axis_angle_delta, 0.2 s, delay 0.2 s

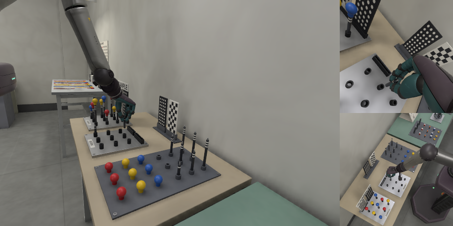R 501 260 935, 0 0 -100, 87 49 0, 2, tips 15 37 124, 24 55 126, 6 54 125, -10 41 63, -21 40 57. Base. Camera 369 -553 1208, 40 87 -27, 91 -40 8

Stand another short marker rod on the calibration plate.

position: 0.0 0.1 -1.2; rotation: -0.78 0.21 -0.58 0.3; gripper: 0.0; thumb: 0.0 0.4 -0.1; index: 0.0 -0.2 0.0; middle: 0.0 -0.3 -0.1; ring: 0.0 0.0 0.0; little: 0.0 0.0 0.0
base: 0.0 0.0 0.0
